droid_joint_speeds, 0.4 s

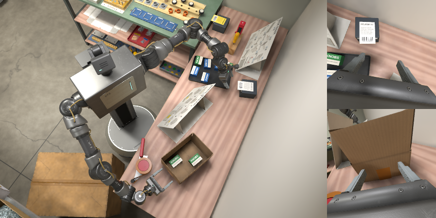R joints 64 15 -124 37 42 58 -86, 623 -46 864, -5 97 -23, 100 5 0, 90. L joints 122 102 -119 107 -68 -23 -60, 394 685 978, 45 26 -85, 50 -87 0, 90. Torso joints 765. Base. Camera 753 -124 2342, -32 22 -92, 60 80 -2

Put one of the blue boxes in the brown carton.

[0.00, 0.00, 0.00, -0.01, 0.00, 0.00, 0.00, 0.18, -0.30, 0.54, 0.12, 0.23, 0.00, 0.00, -0.16, 0.18, 0.001, 0.000, 0.000, 0.000]
